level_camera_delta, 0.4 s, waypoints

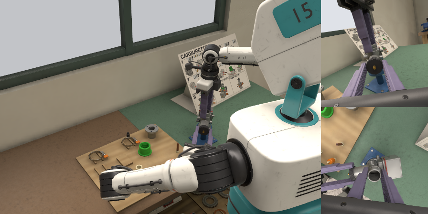R 188 772 1126, -1 100 -1, 50 1 86, 34. L 176 813 1055, 19 0 98, 98 12 -19, 42. Base. Camera 914, 0 55 83, 100 -1 0

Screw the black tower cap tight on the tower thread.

R500500499500500500466 L501499499504500516490 B500500500
